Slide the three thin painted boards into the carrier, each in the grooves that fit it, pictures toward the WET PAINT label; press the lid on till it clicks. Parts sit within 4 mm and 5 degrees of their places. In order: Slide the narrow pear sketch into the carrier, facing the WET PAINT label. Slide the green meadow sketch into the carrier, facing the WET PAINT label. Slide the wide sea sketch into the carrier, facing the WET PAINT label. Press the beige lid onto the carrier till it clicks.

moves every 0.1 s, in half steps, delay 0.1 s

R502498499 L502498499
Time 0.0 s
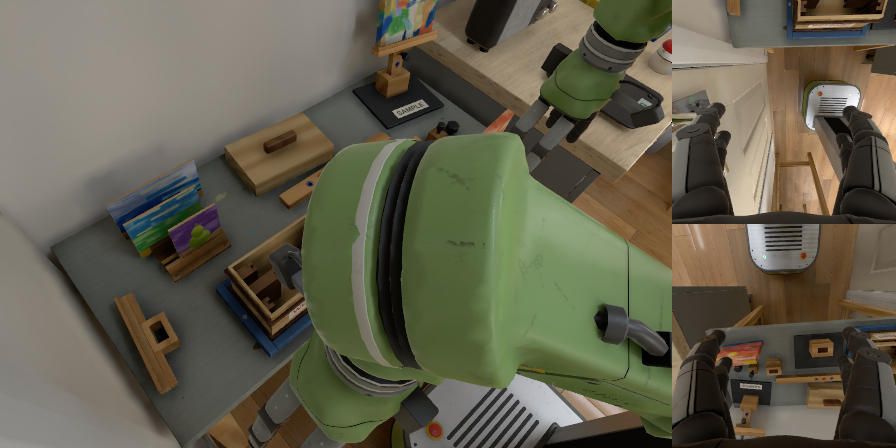C556 R581601353500600500424500435126t518426647i518574647m482574647r482426647e652557331 L510594268500600500576500565126t518574647i518426647m482426647r482574647e582558262

B501501496
B504503487
B507505474
B511508461
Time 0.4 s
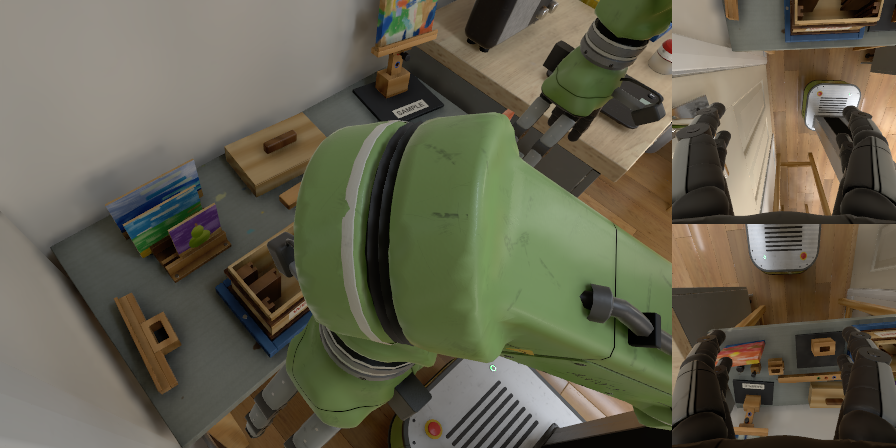C556 R582601355500600500422500437126t518426647i518574647m482574647r482426647e652557331 L509593271500600500578500563126t518574647i518426647m482426647r482574647e581558264

B514510450
R499502503 B517512440
B519513432
B521514426
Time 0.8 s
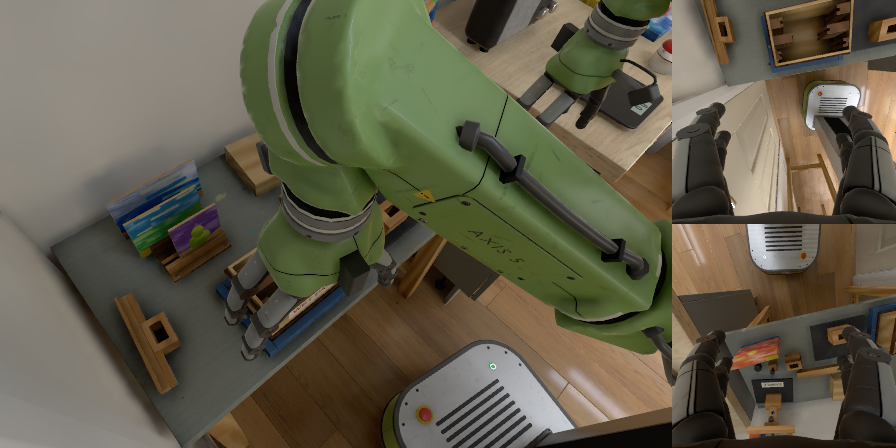C556 R587601366500600500413500450126t518426647i518574647m482574647r482426647e652557331 L502593294500600500587500550126t518574647i518426647m482426647r482574647e573558274

B522515423
L504498500 B522515423
B522514424
B521513428
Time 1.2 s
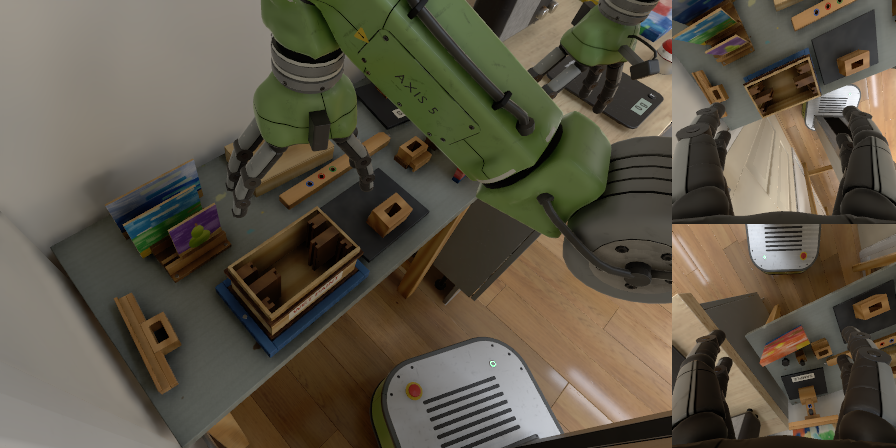C556 R597601380500600500404500471126t518426647i518574647m482574647r482426647e653557330 L499594329500600500596500529126t518574647i518426647m482426647r482574647e563558293

B519513434
B516512442
B513509452
B510507464
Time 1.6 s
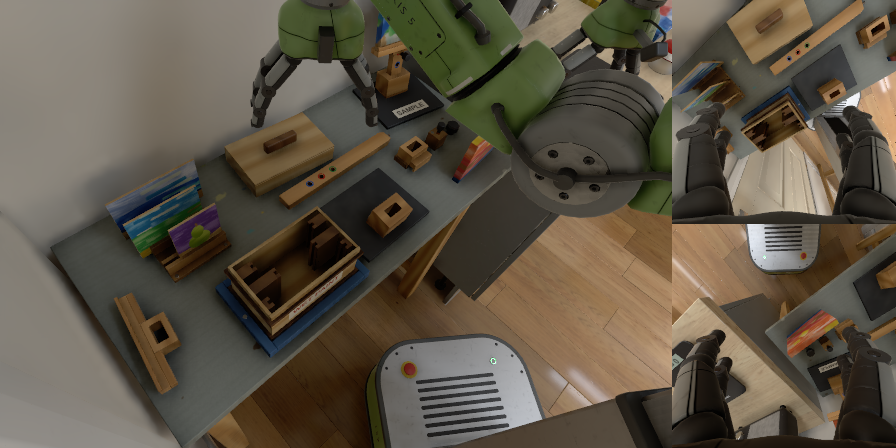C556 R609601390500600500400500491126t518426647i518574647m482574647r482426647e654557330 L502594361500600500600500509126t518574647i518426647m482426647r482574647e558558315

B506505477
B503502489
hold
hold
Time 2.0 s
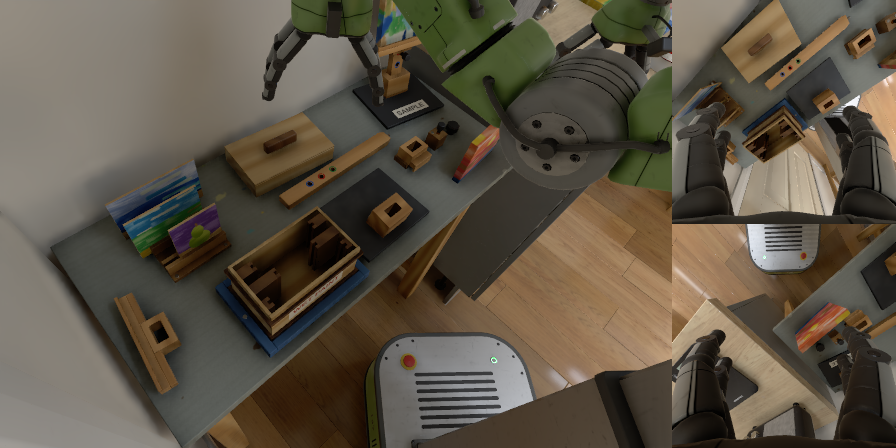C556 R612601392500600500400500496126t518426647i518574647m482574647r482426647e655557330 L504594367500600500600500504126t518574647i518426647m482426647r482574647e558558319

hold
hold
hold
L496502495500502500500t500495500i500505500m500505500r500495500
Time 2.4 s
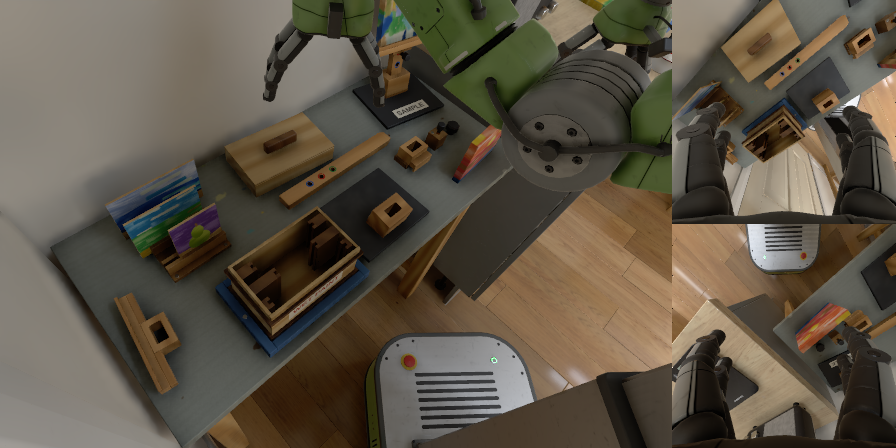C556 R612601392500600500400500495126t518426647i518574647m482574647r482426647e655557330 L504593367500600500600500505126t518574647i518426647m482426647r482574647e558558319

L489506490500506500500t500489500i500511500m500511500r500489500
L477514480500514500500t500488500i500512500m500512500r500488500
L465522472500520500500t500491500i500511500m500511500r500489500
L452532463500526500500t500494500i500511500m500511500r500489500
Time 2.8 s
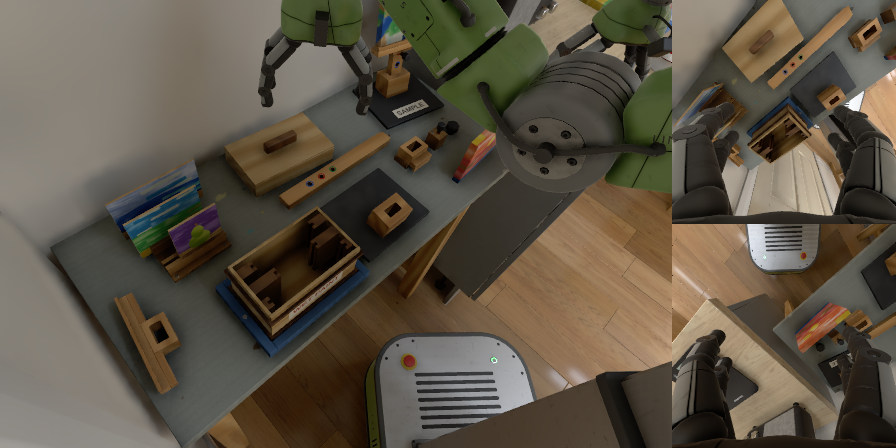C556 R612601392500600500400500495126t518426647i518574647m482574647r482426647e655557330 L501596364500600500600500497108t518562647i518438647m482438647r482562647e557559319

L440538458501532502500t500495500i500511500m500511500r500489500e481512502
L430544451501536502500t500495500i500511500m500511500r500489500e478506500
L424548447501540502500t500493500i500511500m500511500r500489500
L422548446501542502500t500492500i500511500m500511500r500489500
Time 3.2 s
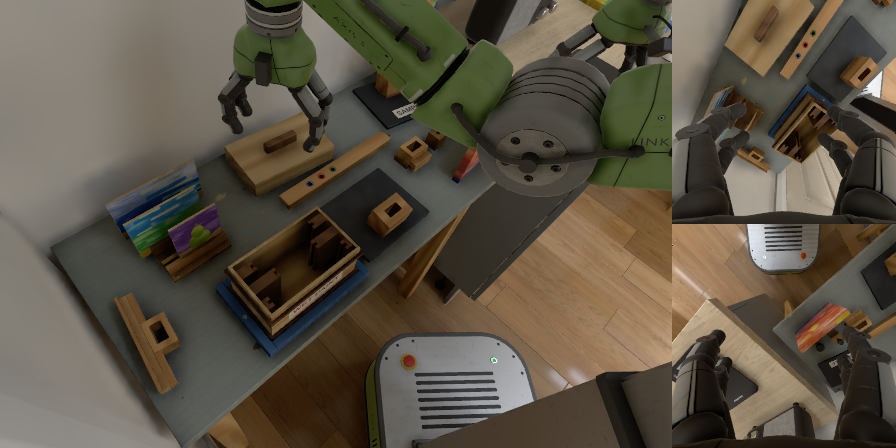C556 R612601392500600500400500495126t518426647i518574647m482574647r482426647e655557330 L485606354501600500595499470085t518554647i518453647m482453647r482547647e551562320

L422548446501542502500t500492500i500512500m500512500r500488500
L423548446499540503500t500491500i500512500m500512500r500488500
L426546447499540503500t500491500i500512500m500512500r500488500
L436540453501536502500t500491500i500505500m500505500r500495500
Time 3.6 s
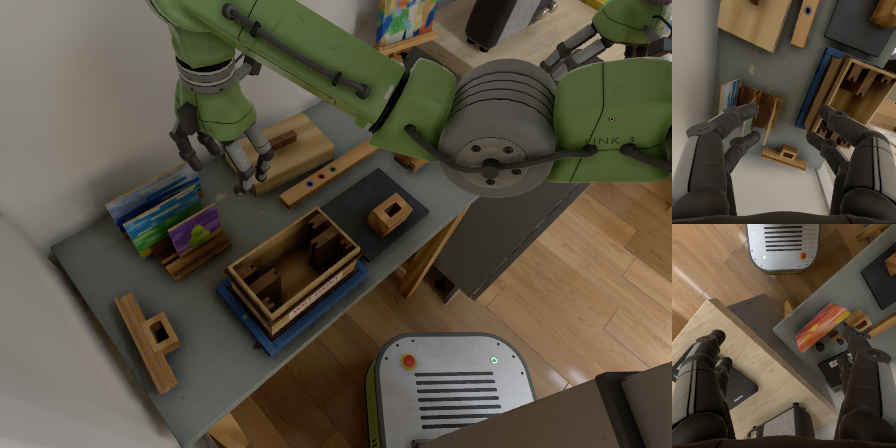C556 R612601392500600500400500495126t518426647i518574647m482574647r482426647e655557330 L470616344501600500584499446063t518544647i518465647m482465647r482535647e543564320

L445536459501530502500t500490500i500505500m500505500r500495500
L459528470499522503500t500489500
L472520478499516503500t500493498i500513497m500513497r500487497
L485510487t500498500i500501500m500501500r500499500
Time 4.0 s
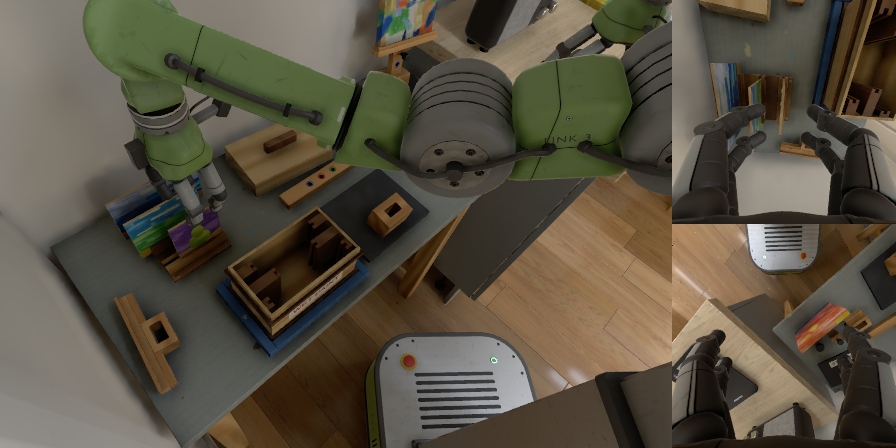C556 R612601392500600500400500495126t518426647i518574647m482574647r482426647e655557330 L459623337501600500571499430044t518531647i518471647m482471647r482529647e534564320

L495506494501504502500t500498500r500502500
Li500495501m500495501
hold
hold
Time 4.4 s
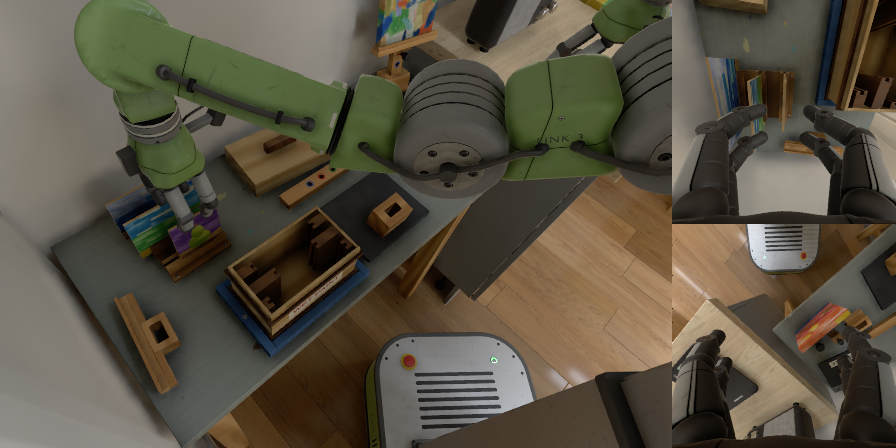C556 R612601392500600500400500495126t518426647i518574647m482574647r482426647e655557330 L457624336500600500569500428040t518528647i518472647m482472647r482528646e532565319

hold
hold
L505498496
hold
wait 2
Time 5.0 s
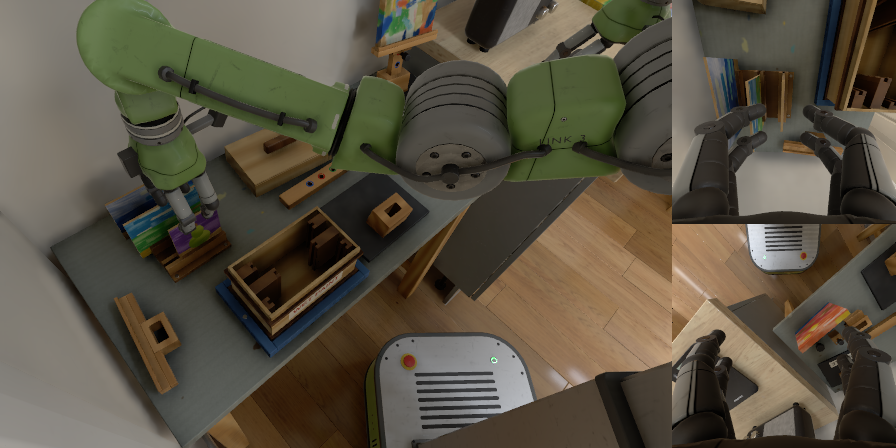C556 R612601392500600500400500495126t518426647i518574647m482574647r482426647e655557330 L458624336500600500569500428040t518528647i518472647m482472647r482528646e533565319

L503500501t500495500i500505500m500505500r500495500
L505502502500502500500
L509508505t500495500i500505500m500505500
L509514505500502500500t500495500i500505500m500505500r500495500
L508522503t500495500i500505500m500505500r500495500
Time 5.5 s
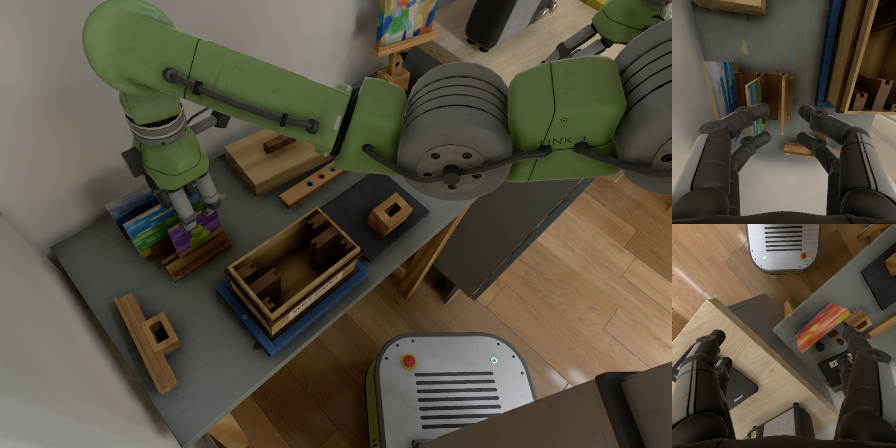C556 R612601392500600500400500495126t518426647i518574647m482574647r482426647e655557330 L458626337500600500568500427030t518523647i518477647m482477647r482524646e534565319

L505526502t500495500i500505500m500505500
L503528501t500495500i500505500m500505500r500495500
L502528499t500495500i500505500m500505500r500495500
L504520498t500495500i500505500m500505500
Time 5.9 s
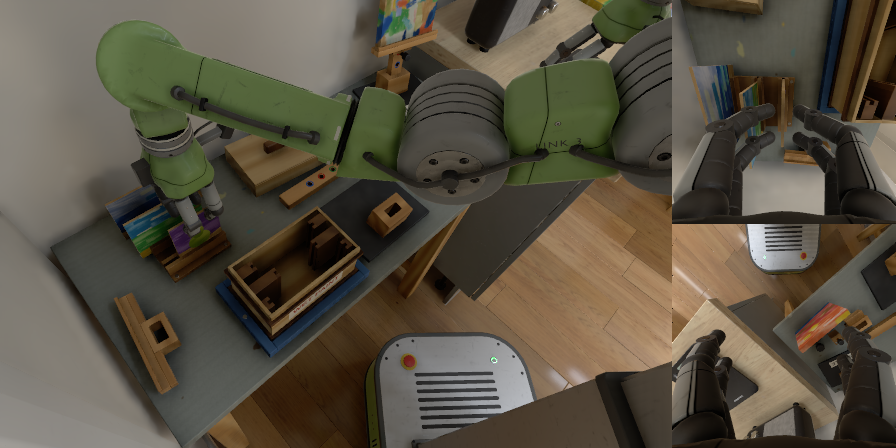C556 R612601392500600500400500495126t518426647i518574647m482574647r482426647e655557330 L459632337500600500568500427017t518516647i518483647m482483647r482518646e534567320

L504512498t500495500i500505500m500505500r500495500
Lt500495500i500505500m500505500r500495500
Lt500495500i500505500m500505500r500495500
Lt500495500i500505500m500505500r500495500
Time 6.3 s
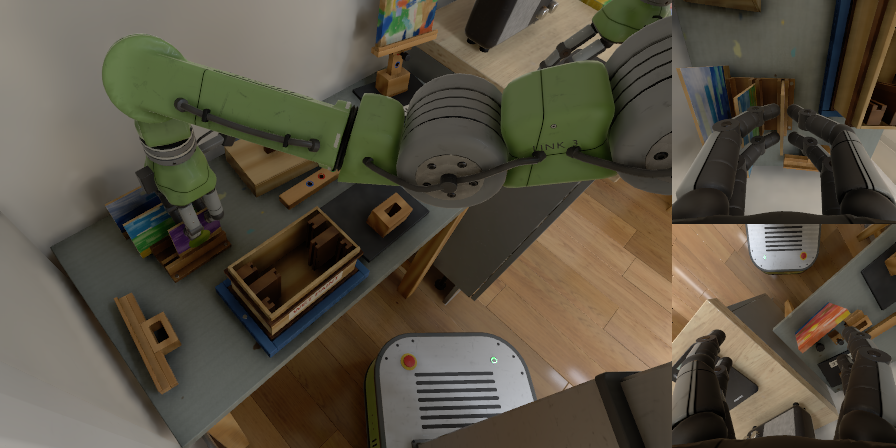C556 R612601392500600500400500495126t518426647i518574647m482574647r482426647e655557330 L459635337500600500568500427005t518510647i518489647m482489647r482512647e534568320

L501498497t500495500i500506500m500506500r500495500
Lt500501500i500501500m500501500r500495500
L501492497t500498499i500503499m500503499r500497500
L501482497t500491496i500512494m500512494r500490495
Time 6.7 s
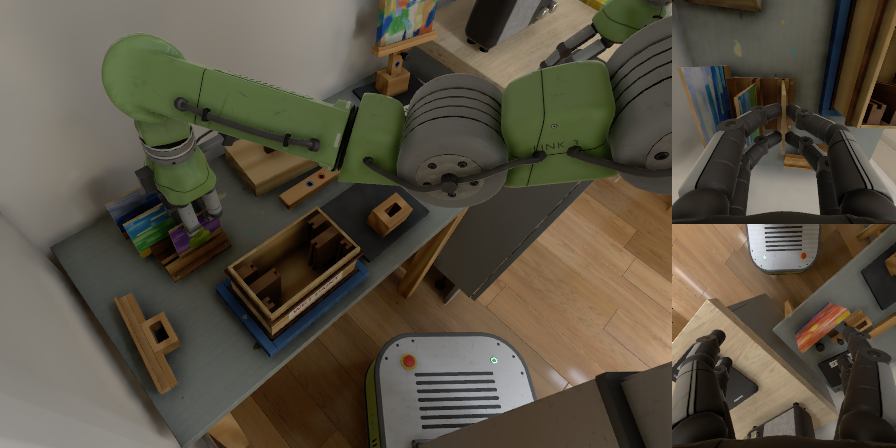C556 R612601392500600500400500495126t518426647i518574647m482574647r482426647e655557330 L459634337500600500568500427002t518509647i518491648m482491648r482508647e534568320

L502466499t500484492i500521489m500522489r500482490
L504452498500502500500t500480489i500528484m500528484r500475485
L504434498t500481490m500527485
L505420497i500527485m500526485
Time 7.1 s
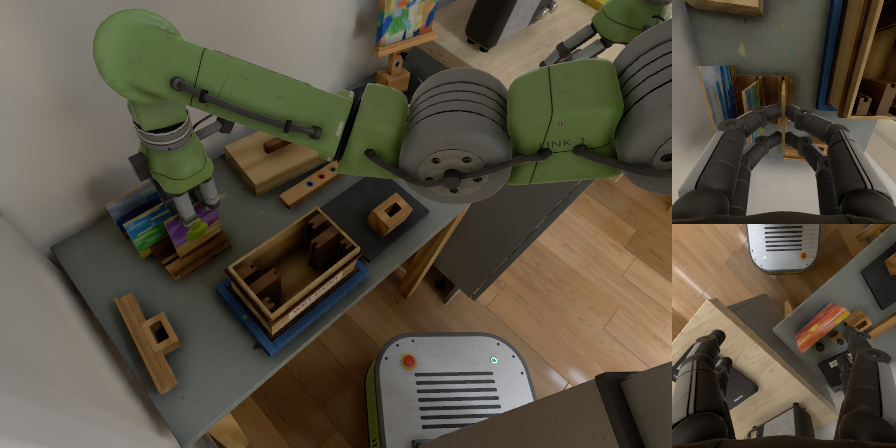C556 R612601392500600500400500495126t518426647i518574647m482574647r482426647e655557330 L459624337500600500567500426000t518506646i518492647m482493647r482507646e534566319

L514418496
L524422491
L541436485
L557452480
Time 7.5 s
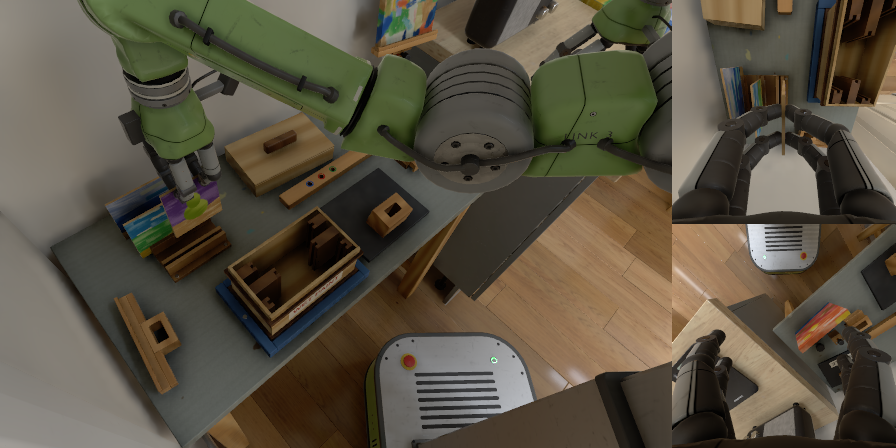C556 R612601392500600500400500495126t518426647i518574647m482574647r482426647e655557330 L463610336499600500567501426000t518506646i518492647m482493647r482507646e536561319

L574470474
Re500502500 L587484470e582492481
L595496466
L595502466
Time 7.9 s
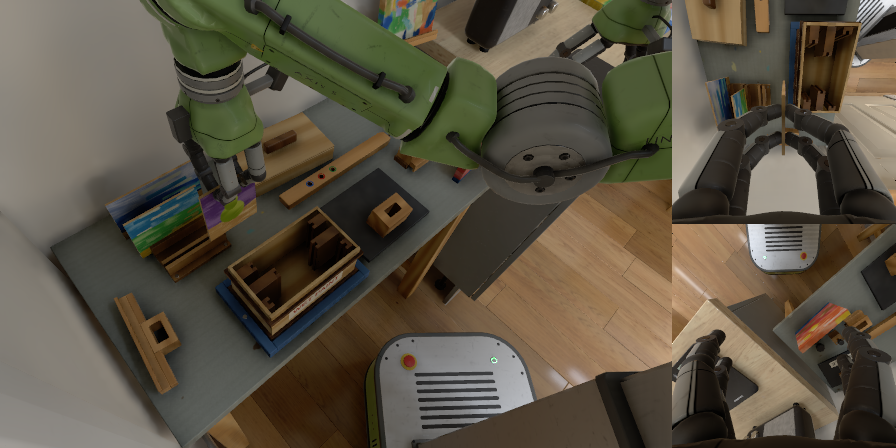C556 R612601392500600500400500495126t518426647i518574647m482574647r482426647e654557330 L478604331499600500567501426000t518506646i518492647m482493647r482507646e550560316

L586506471e581514484
L572508475
L555514481
L540518486
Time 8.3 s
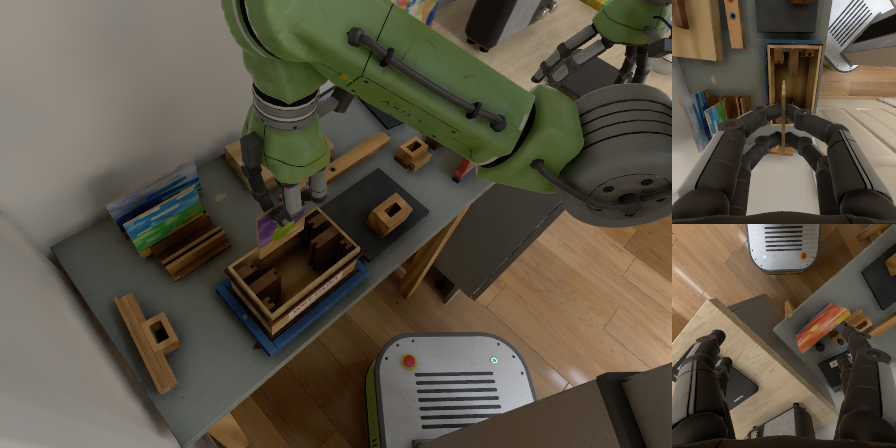C556 R612601392500600500400500495126t518426647i518574647m482574647r482426647e654558330 L495605325499600500567501426000t518506646i518492647m482493647r482507646e567561312

L523522492
L511522495
L503518496
L502514499
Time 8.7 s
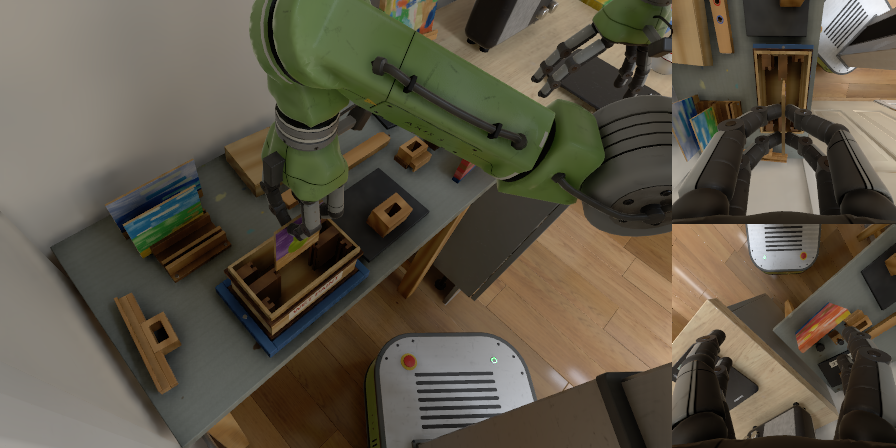C556 R612601392500600500400500495126t518426647i518574647m482574647r482426647e654558330 L499610324500600500567500426000t518506646i518492647m482493647r482507646e573563311

L502508499
L502504499
hold
hold
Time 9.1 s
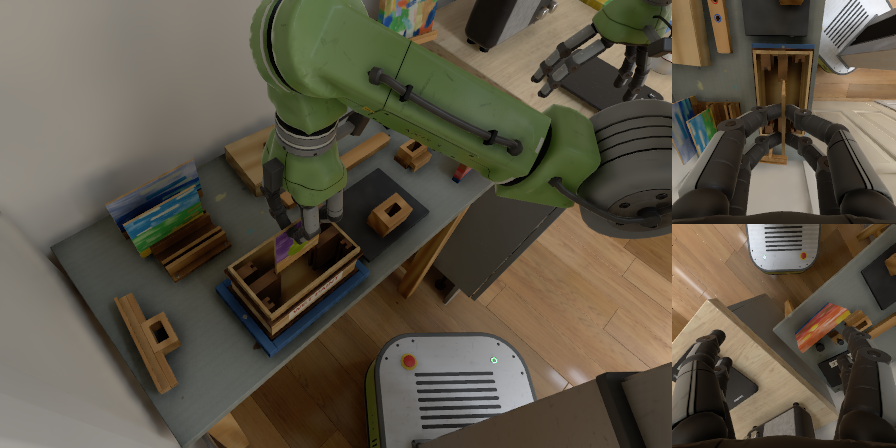C556 R612601392500600500400500495126t518426647i518574647m482574647r482426647e654558330 L499612324500600500567500426000t518506646i518492647m482493647r482507646e573564311

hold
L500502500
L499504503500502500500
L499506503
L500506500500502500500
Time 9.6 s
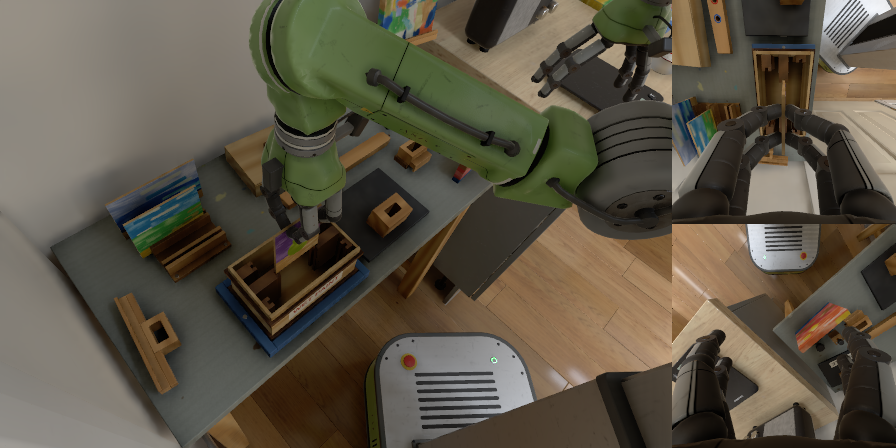C556 R612601392500600500400500495126t518426647i518574647m482574647r482426647e654558330 L499613325500600500567500426000t518506646i518492647m482493647r482507646e573565311

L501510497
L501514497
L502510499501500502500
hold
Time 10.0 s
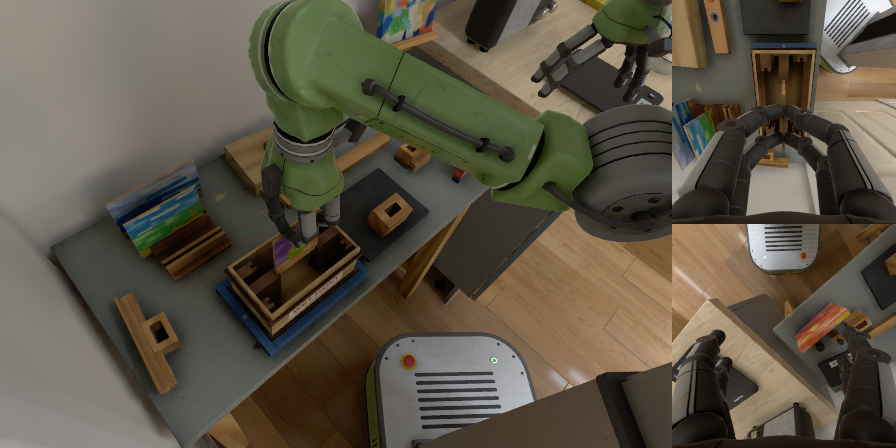C556 R612601392500600500400500495126t518426647i518574647m482574647r482426647e654558330 L499615325500600500566500425000t518506646i518492647m482493647r482507646e573566311

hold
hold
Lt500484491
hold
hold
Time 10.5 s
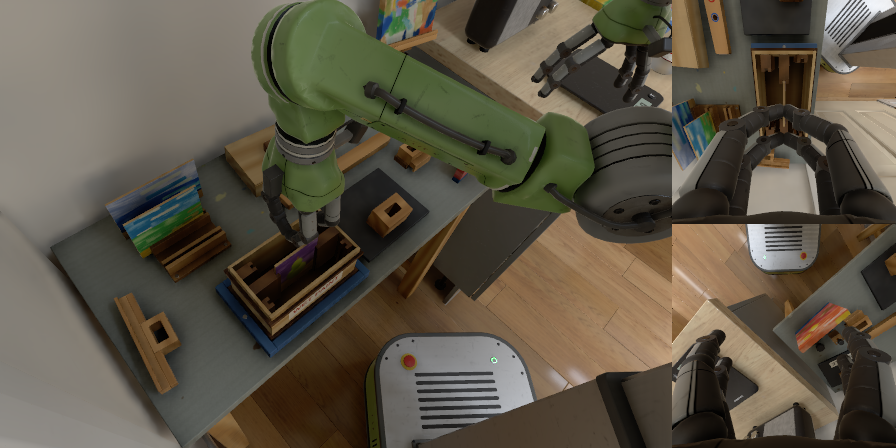C556 R612601392500600500400500495126t518426647i518574647m482574647r482426647e654558330 L499615325500600500566500425000t518504646i518494646m482495646r482505645e574566311

hold
Lt500486492i500521488m500520488r500481489
L499500498t500490493i500517490m500516490r500485491
L492500502t500499497i500506495m500505495r500496496
L483500506t500512500i500490500m500489500r500511501
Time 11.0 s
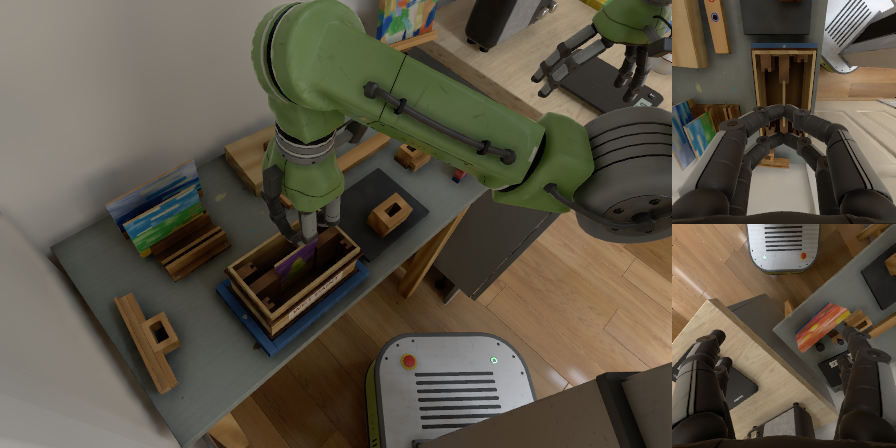C556 R612601392500600500400500495126t518426647i518574647m482574647r482426647e654558330 L499615325500600500566500425000t518505646i518494646m482495645r482505645e573566311

L468502511t500518501i500482502m500482502r500518502
L451504519
L434506525t500508501
L422506531500498500500i500496500m500497500r500503500
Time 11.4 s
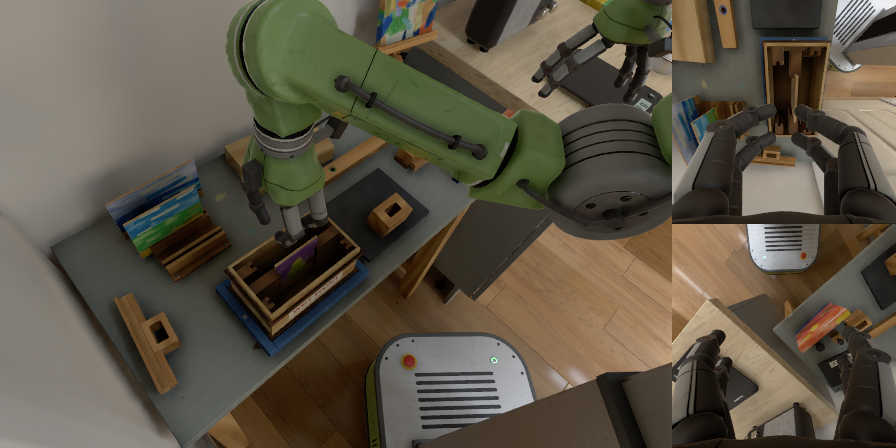C556 R612601392500600500400500495126t518426647i518574647m482574647r482426647e654558330 L490616328500600500566500425027t518522646i518479647m482479646r482521646e562567313

L410506534t500499500i500499500
L404506536t500499500i500501500
L403506537r500499500e406488527
L406508536m500501500e413482526
